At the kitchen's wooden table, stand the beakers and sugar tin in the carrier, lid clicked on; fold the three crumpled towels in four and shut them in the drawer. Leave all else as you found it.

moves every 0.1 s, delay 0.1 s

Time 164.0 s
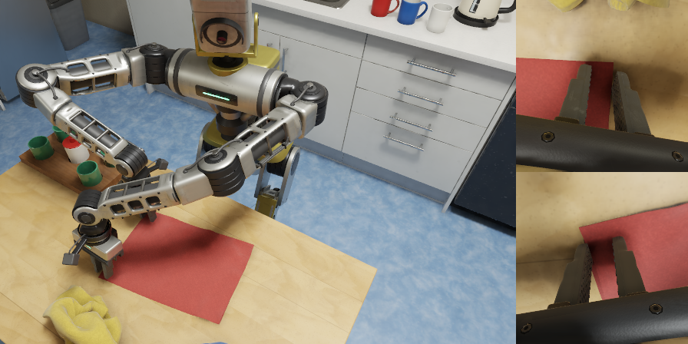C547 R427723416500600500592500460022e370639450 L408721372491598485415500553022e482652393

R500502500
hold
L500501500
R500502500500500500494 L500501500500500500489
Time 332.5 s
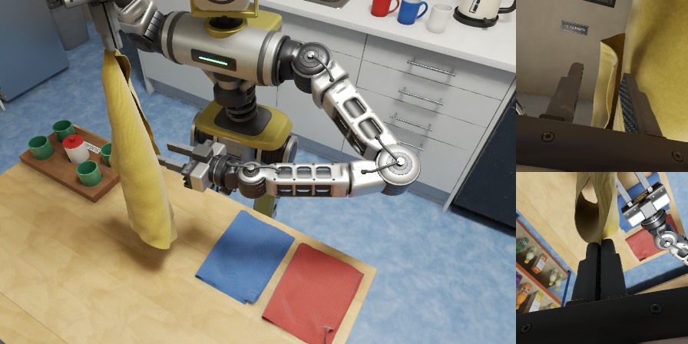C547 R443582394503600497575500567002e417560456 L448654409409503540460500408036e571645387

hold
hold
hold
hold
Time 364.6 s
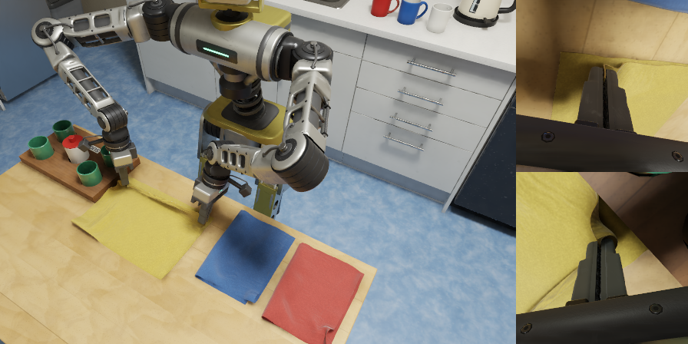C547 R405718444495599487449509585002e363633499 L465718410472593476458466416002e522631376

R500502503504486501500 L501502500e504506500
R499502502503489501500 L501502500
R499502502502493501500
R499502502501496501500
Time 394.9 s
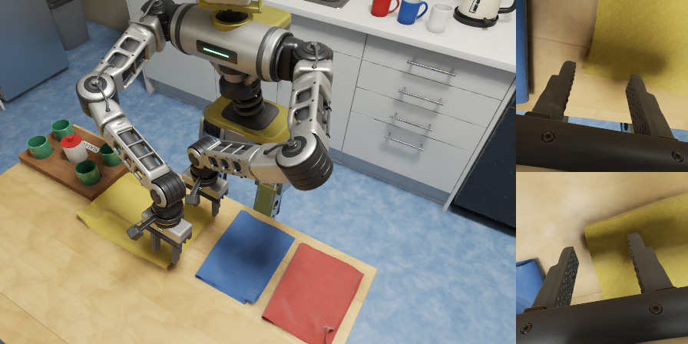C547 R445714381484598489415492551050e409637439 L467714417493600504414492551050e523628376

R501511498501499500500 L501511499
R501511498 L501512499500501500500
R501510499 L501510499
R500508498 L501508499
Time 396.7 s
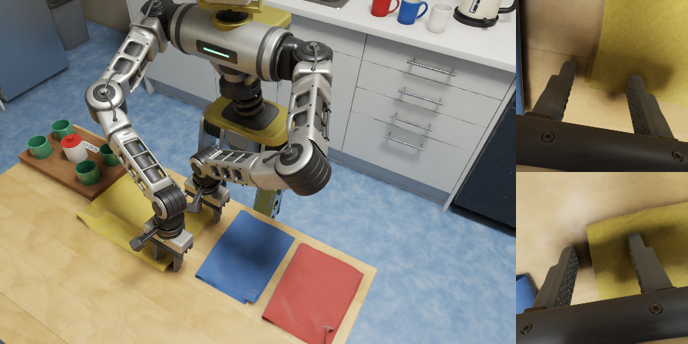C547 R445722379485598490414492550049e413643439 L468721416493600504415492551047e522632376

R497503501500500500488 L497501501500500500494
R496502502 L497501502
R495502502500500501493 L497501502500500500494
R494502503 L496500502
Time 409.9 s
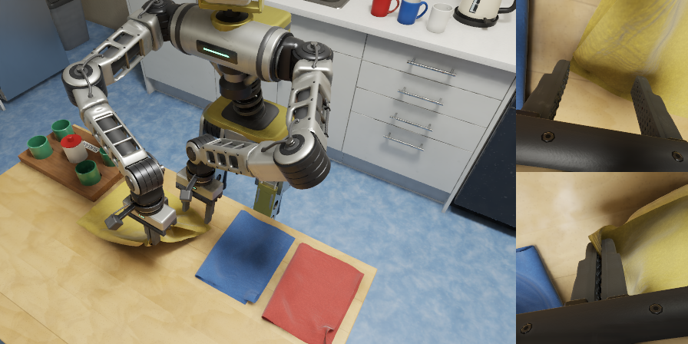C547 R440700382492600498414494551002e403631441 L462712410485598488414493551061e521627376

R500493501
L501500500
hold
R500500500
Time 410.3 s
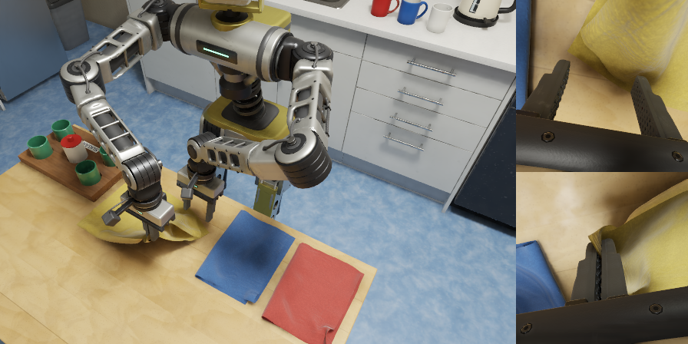C547 R440697383492600498414494551002e402630441 L462711410485598489414493551061e522626376

hold
L501499500501500500505
R499498500500501500500 L501498500
R499496501500503500500 L502497500502498499500
R499495501500504499500 L503497500504497499500
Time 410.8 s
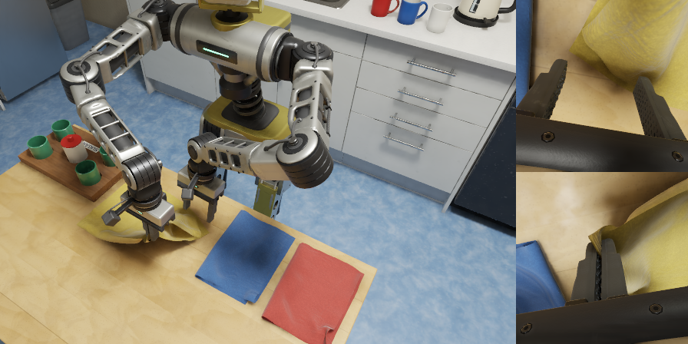C547 R440697383492600498414494551002e402629441 L463710410485598489414493551066e523626376

R499494502500505499500 L504495498505495499500
R499492503500506499500 L506494498507494498500
R499490503500508499500 L507492498508493497500
R498488503500510498500 L508491498510491497500
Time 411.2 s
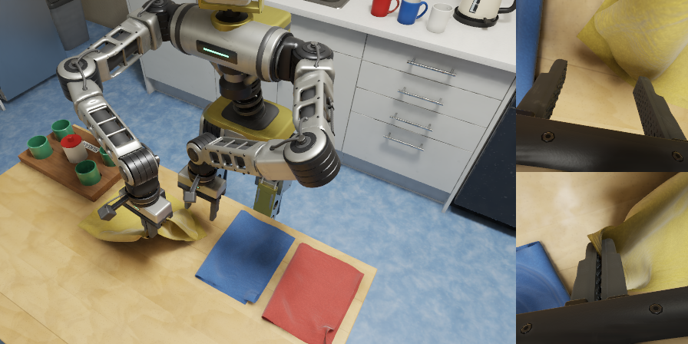C547 R440694383494600499418496558002e401628442 L465708410488599496411491544066e526625376

R498486504500511498500 L510490498511490496500
R498485505500512498500 L510489498512489496500
R498485505501512498500 L510488497513488496500
R497484505501512497500 L510488497513488496500
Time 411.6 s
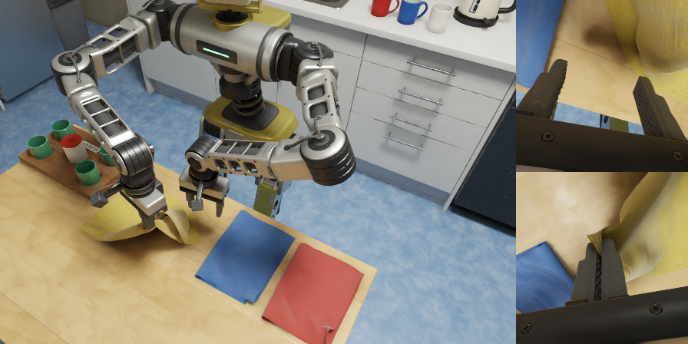C547 R439688385496600499429498570002e398625443 L469704409493599511405491528066e534623375

R498484505500513498500 L510489497513489497511
R498484506500513498500 L508490496513489498500
R498484507500512499500 L508492494514489499500
R498485508500512499500 L507493493514489501500e519502503
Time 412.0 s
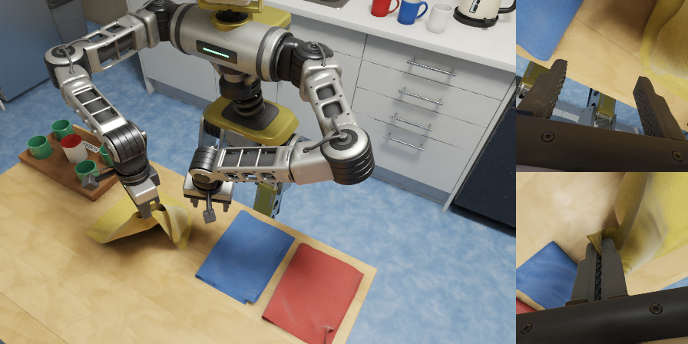C547 R438681388499600500443500582002e395622445 L473699407495595529401492509066e542624376

R499485508500513500500 L506494493513489502500e518502504
R499485509500513500500 L505494492513489502500e518507505
R499485509501513500500 L505494492514489502500e516508505
R499485509501513500500 L506494492514489501500e515506505
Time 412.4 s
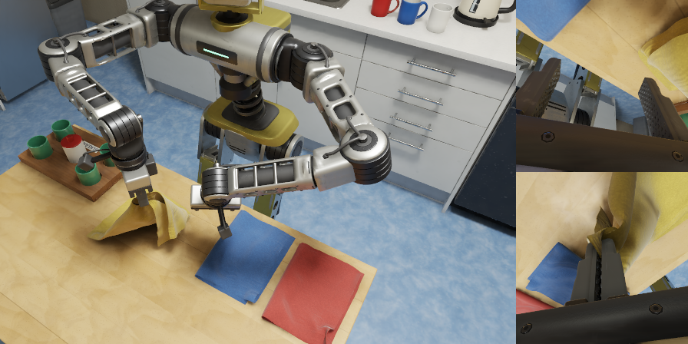C547 R437675391500600499460501592002e392619447 L475696404487587547401490490077e551626378

R499485510500512500500 L505494491514489501500e514507505
R498485510500512500500 L505495491514489502500
R498485509500513500500 L505494491513489502500
R499485509500513500500 L505494491513489502500
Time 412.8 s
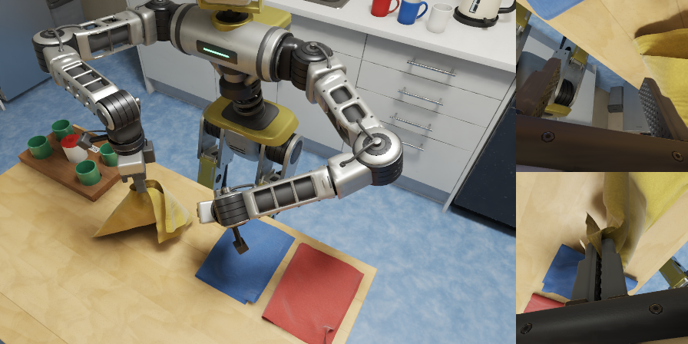C547 R437667396500600500480500598002e389614450 L478693399474573563405493470077e559629381

R499485510501513500500 L504494491514489502500
R499485510501513500500 L503494492514489502500
R499486510500512500500 L501496493512488503511
R498487510500512500500 L498497494510487505500
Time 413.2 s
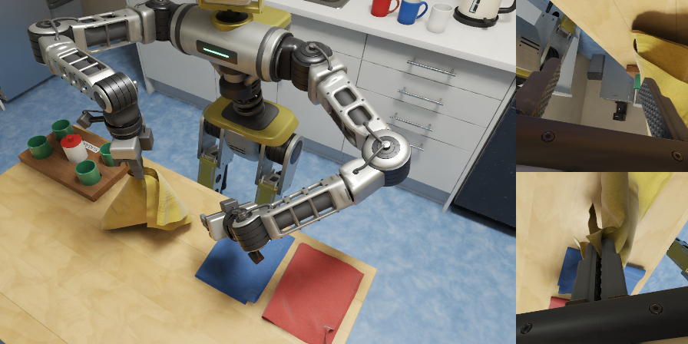C547 R436661400500600500498500600002e387611452 L479691396463561570411498455077e562632382

R498487510500513500500 L496498495509487507500
R499487510500513500500 L494500496508487508500
R499487510500513500500 L493500496508486509500
R499488510501513500500 L494500496508486509500
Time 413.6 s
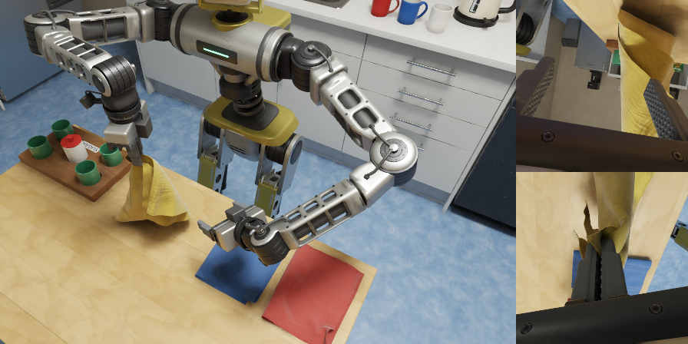C547 R436656404500600500517500599002e385608455 L478690394444546569422497438088e567635385

R499489510501512500500 L494500495508487508500
R499489509500511500500 L495500496507488507500
R498490509500511500500 L495500496507488507500
R499491508500509500500 L496500497506490506500
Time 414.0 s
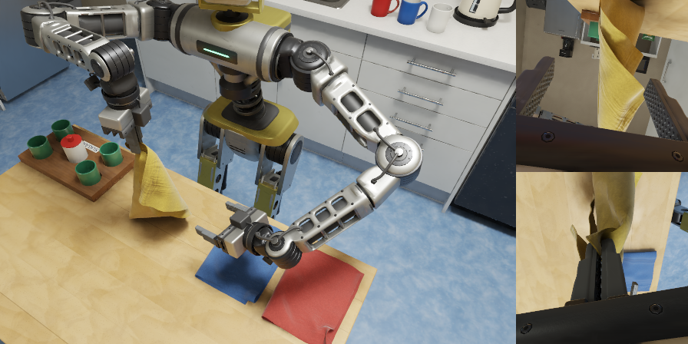C547 R435651408500600500535500594002e384605458 L475690392426530560436497423088e572639388

R499492506500508500500 L497500497505492505500
R499494505500506500500e499490505 L497500497504493504500
R499495504500504500500e500488506 L498500498503495503500
R500496503500503500500e500490505 L499500499501497502500
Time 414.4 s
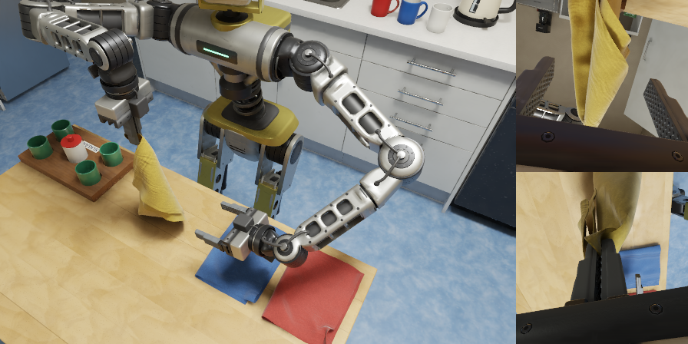C547 R435647412499600500546500589002e383600461 L473690390416519551448500415088e574642391

Re501493503
hold
L500501500501500500500
R500499500
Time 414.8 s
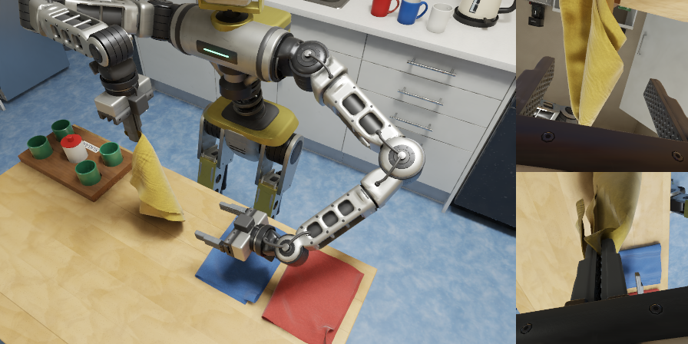C547 R435646412500600500548500588002e383598462 L473690390415518550449499414088e574642391

hold
hold
hold
hold
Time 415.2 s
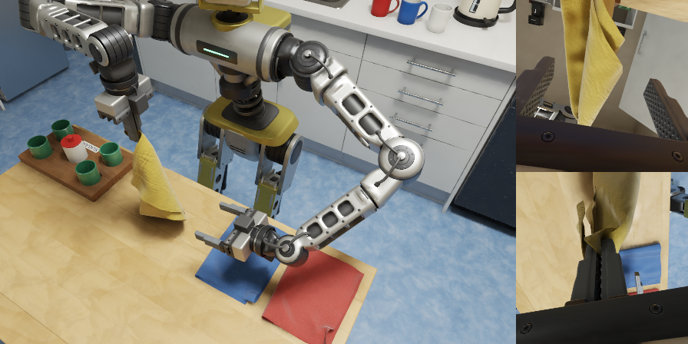C547 R435646412500600500548500588002e383598462 L473690390415517550449500414088e574643391

hold
hold
hold
hold
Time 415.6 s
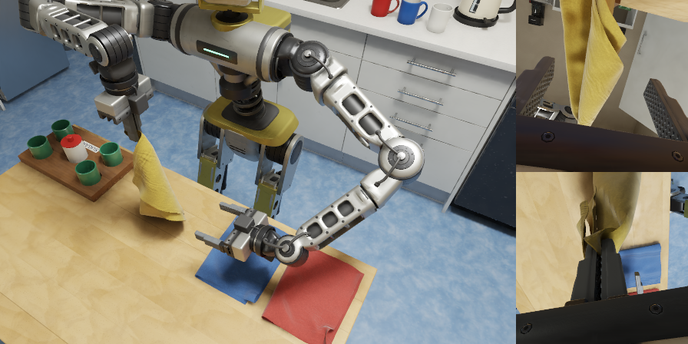C547 R435646412500600500548500588002e383598462 L473690390415517550449500414088e574643391

hold
hold
hold
hold
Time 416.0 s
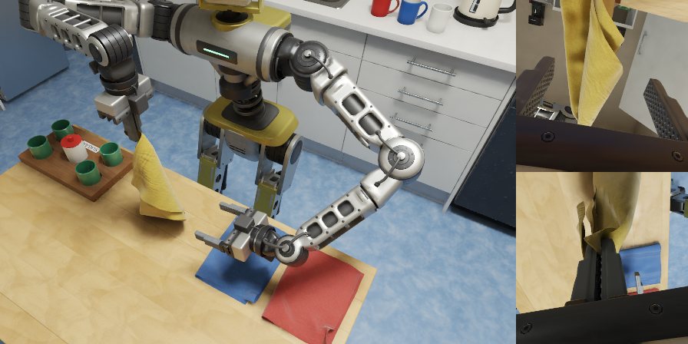C547 R435646412500600500548500588002e383598462 L473690390415517550449500414088e574643391

hold
hold
hold
L500499500500500500478
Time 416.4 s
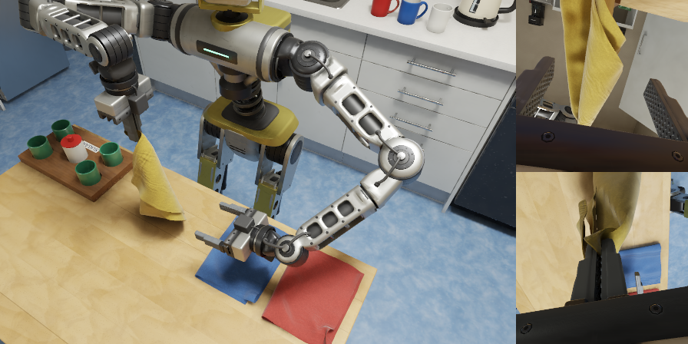C547 R435646412500600500548500588002e383598462 L473690390415517550449500414088e574643391

R500500500500499500500 L499498500
R500500500500497500500 L499497500
R500499500500496500500 L500496500
R500499500500494500500 L500495500500500501500
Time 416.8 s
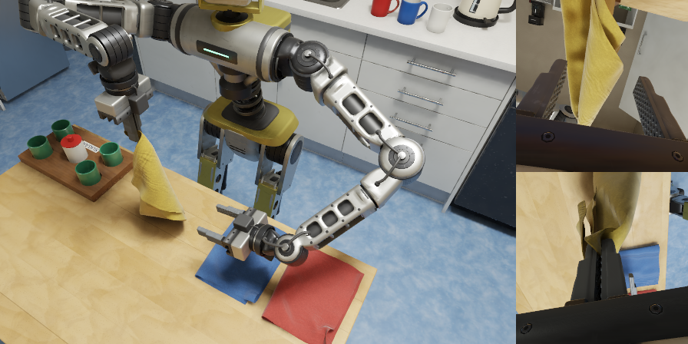C547 R435646412500600500545500589002e383598462 L473689390415517550449500414066e574642391

R500499500500492500500 L499493501
R499499500500491500500 L499492501
R499499500500490500500 L499491500
R500499500500487500500 L499490500501500501500
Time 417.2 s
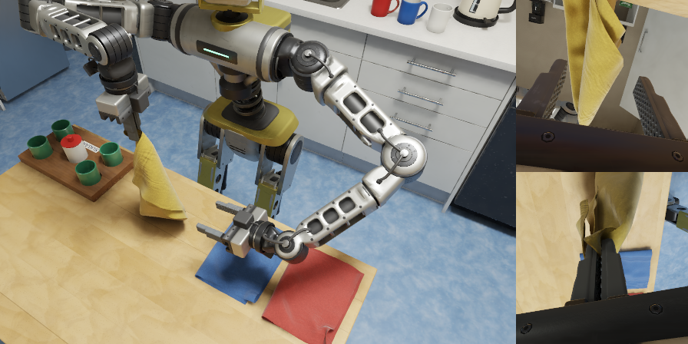C547 R435646412500600500534500594002e383599461 L473686390415516550449500414066e575641391

R500498500500485500500 L498489501e501494499
R500498500500484500500 L498488501
R500498501500483500500 L499487501500500501500
R500498501500482500500 L499486501501500502500
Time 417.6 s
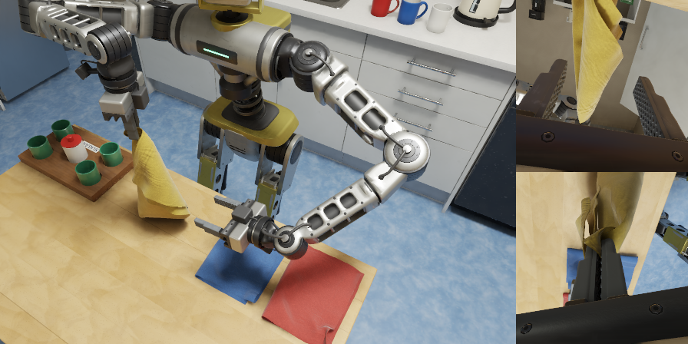C547 R435645412500600500512500599002e383600461 L472681391415515550449500414066e576639391

R499498500500482500500 L498486501
R499498500500482500500 L498486500
R500498500500482500500 L498486501501500501500
R500498500500482500500 L498485501
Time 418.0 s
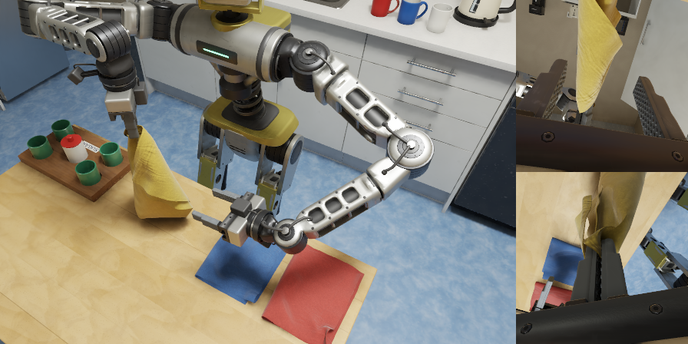C547 R434644412500600500484500599002e382601461 L471675391415513551449500414066e577637392

R500498500500482500500 L498485501500500501500
R499498501500482500500 L498486501500500502500
R499498501500482500500 L499486501
R500498500500482500500 L499486501501500501500
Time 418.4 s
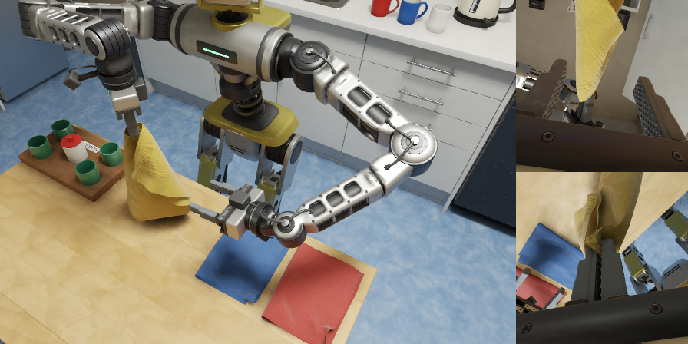C547 R434643413500600500458500591002e382602461 L470669391414511550449499414066e578636392

R500498500500482500500 L498486501501500501478
R500498500500482500500 L497486501501500501500
R500498500500482500500 L497486501
R500498501501482500500e501495501 L497486502501500501500
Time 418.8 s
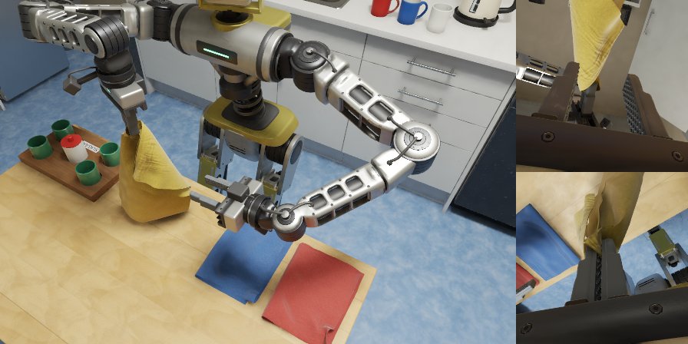C547 R434642413500600500435500576002e382603460 L469662392414509551449500414044e579635393

R500498501501482500500e501490503 L496486502
R499497500500482500500 L496487503500500501500
R499497500499483500500 L496488503500500502500
R499499500500489500500 L497493501
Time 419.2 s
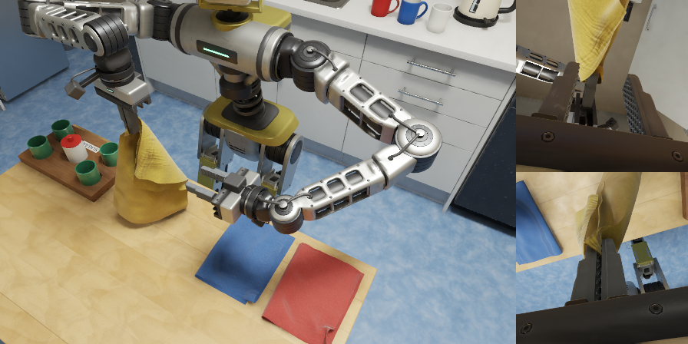C547 R434641413500600500417500555002e382601461 L468656393414508551449500414044e579633393

R500500500 L499497500
hold
hold
hold
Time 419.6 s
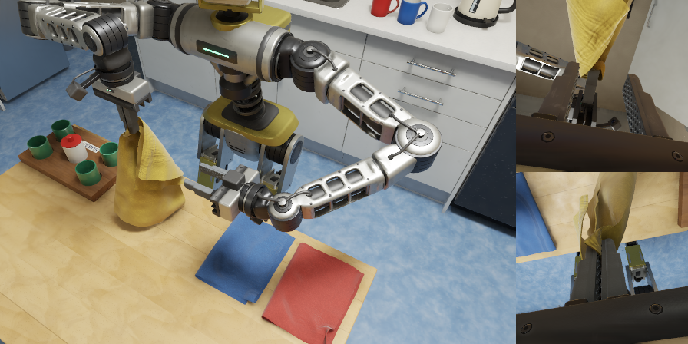C547 R434641413500600500413500550002e382602461 L467655393414507551449499414044e579633393

R500499500500492500500 L498495502
R500498500500485500500 L496489503501500501500
R500498500500482500500 L495487503
R499498500500482500500e500494503 L495487503
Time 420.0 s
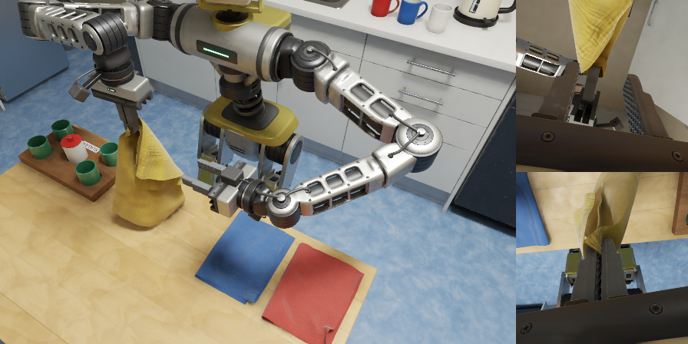C547 R434641413500600500406500533002e382602460 L466651394414506551449500414044e579632392

R499498501500482500500e500490505 L495487503501500501500
R500497501500482500500 L495487504
R500497500500482500500 L495487504501500501500
R499498500500482500500 L495487503
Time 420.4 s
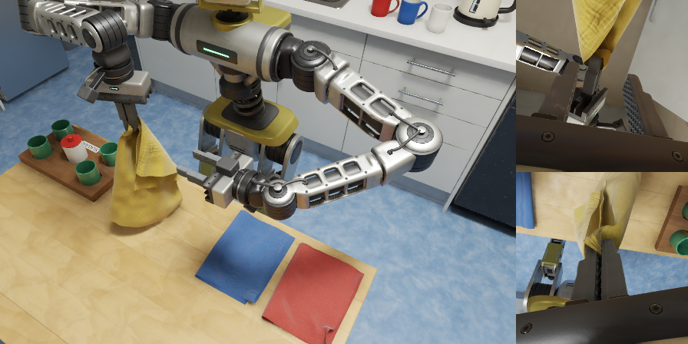C547 R434640413500600500400500510002e383600461 L464646396414505551449500414044e578632392

R499498500500482500500 L494487503500500501500
R500498501500481500500e500496502 L494487503500500502492e497495497
R500498501500481500500 L494488504
R500498500500482500500 L493490504501500501500
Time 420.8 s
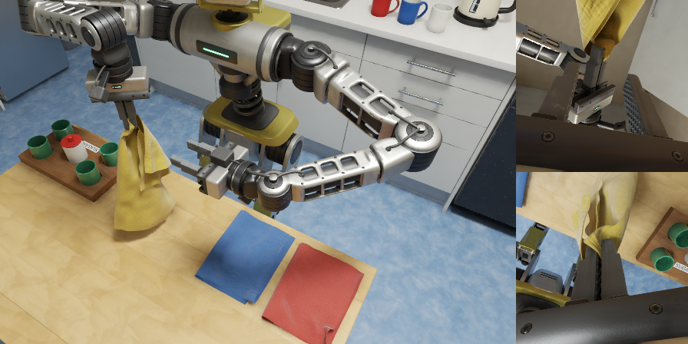C547 R434639413499600500402499478002e383600462 L461640397414502551449499414044e577630391

R499498500500482500500 L491492505
R499498500500482500500e500496502 L490493506
R500498500500482500500e501491504 L490495507
R500497500500482500500 L490495507
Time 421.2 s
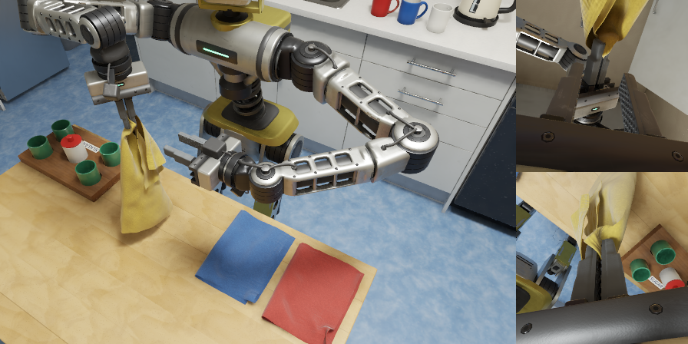C547 R433638413499600500412499453002e383598462 L457637400414502551449500414036e574630389

R500498501500482500500 L489496506500500501500
R499498501500483500500 L489496506
R499498500500484500500 L490496506
R500498500500485500500 L491496506
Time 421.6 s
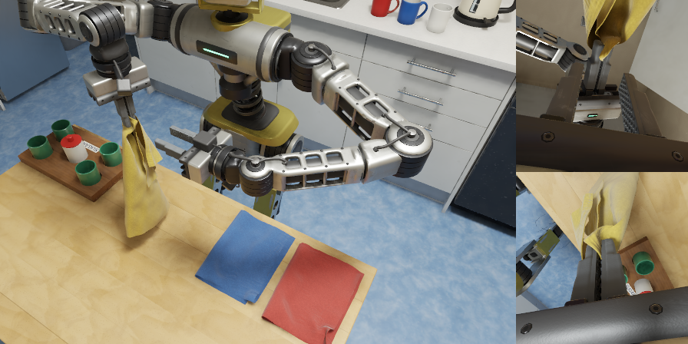C547 R433637413500600500425499434002e383599462 L453635403414501551449500414036e572630387

R500499500500487500500e500494503 L492497505
R500499500500488500500e501489505 L492497505
R500499500500490500500 L494497504
R499499500500492500500 L495498503501500500500
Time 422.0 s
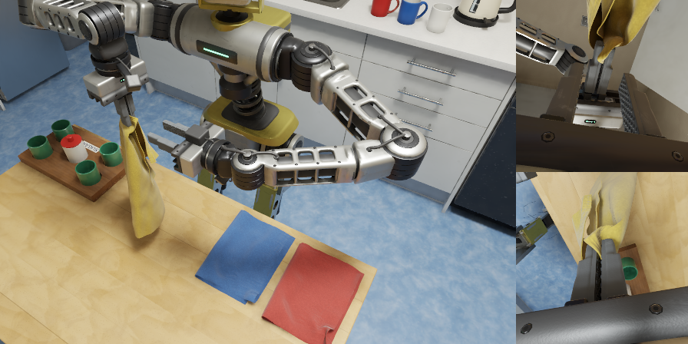C547 R433636413500600500441499419002e383597463 L449634405414501551449500414036e568630385

R499499500500493500500 L495499502
R500499500500495500500 L496499502
R500499500500496500500 L498499501
L499499501
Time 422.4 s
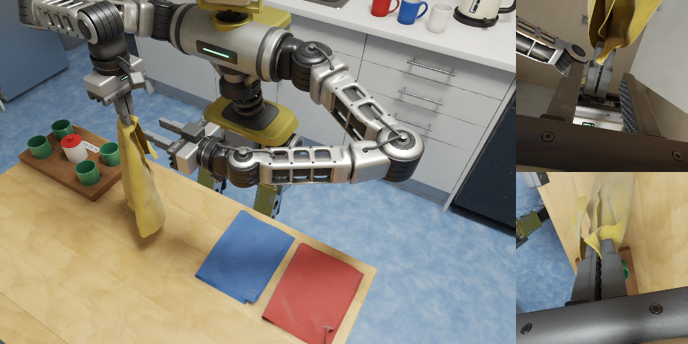C547 R433636413500600500448499415002e383597463 L447633406414500551449500414036e567630384

R500500500
hold
hold
hold
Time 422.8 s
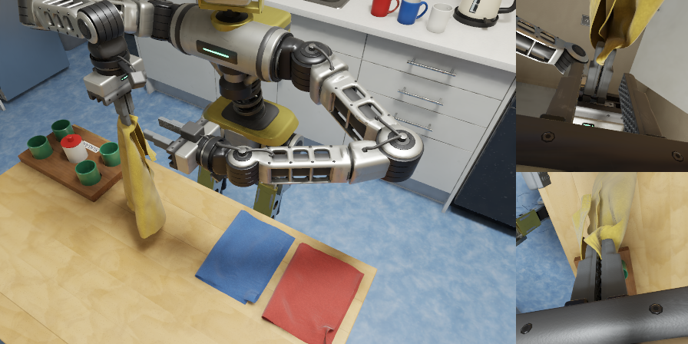C547 R433636413500600500448499414002e383597463 L447633406414500551449500414036e567630384

hold
hold
hold
hold
hold
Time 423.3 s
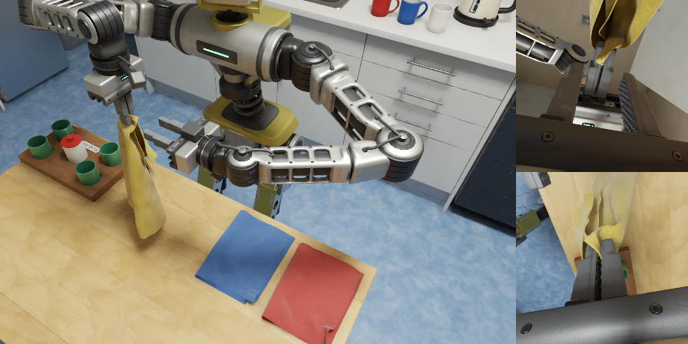C547 R433636413500600500448499414002e383597463 L447633406414500551449500414036e567630384

hold
hold
hold
hold
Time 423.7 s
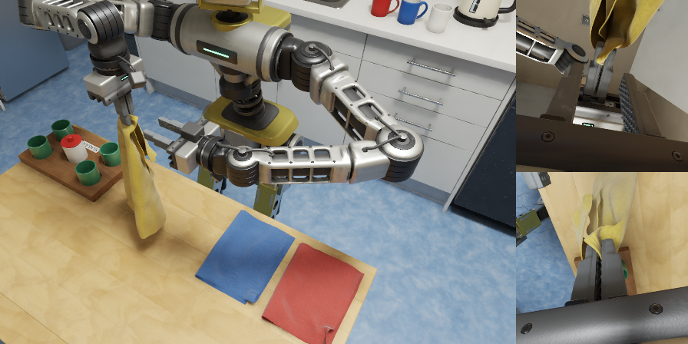C547 R433636413500600500448499414002e383597463 L447633406414500551449500414036e567630384

hold
hold
hold
hold
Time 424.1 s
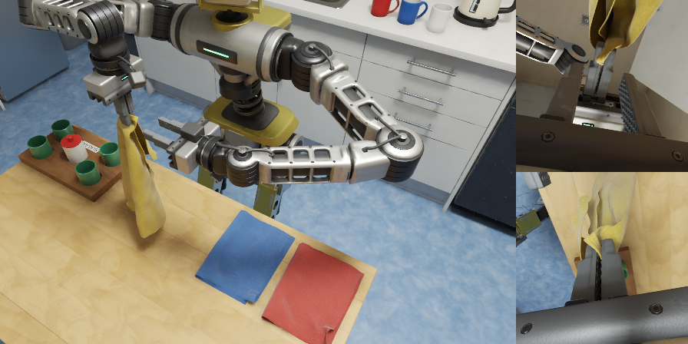C547 R433636413500600500448499414002e383597463 L447633406414500551449500414036e567630384

L497500501500500501495
L494500503
L490501505
L488501507
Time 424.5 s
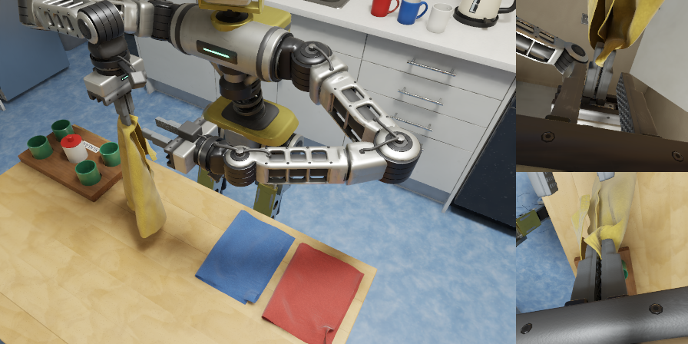C547 R433636413500600500448499414002e383597463 L446633407414500551449500414031e565631384

L487501507
L487501508
L487501507
L488500507
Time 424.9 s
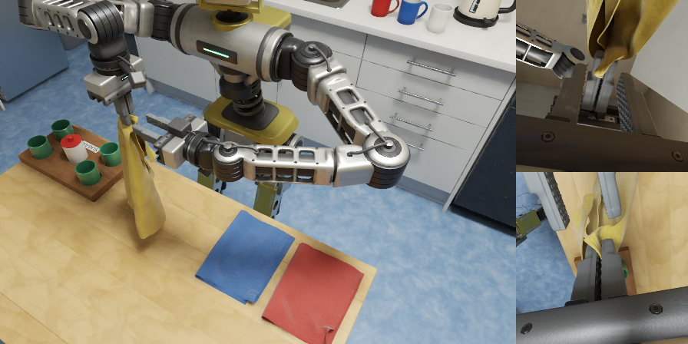C547 R433636413500600500448499414002e383597463 L440633410414500551449500414031e560632381

L490500506
L493500504
L496501502
hold
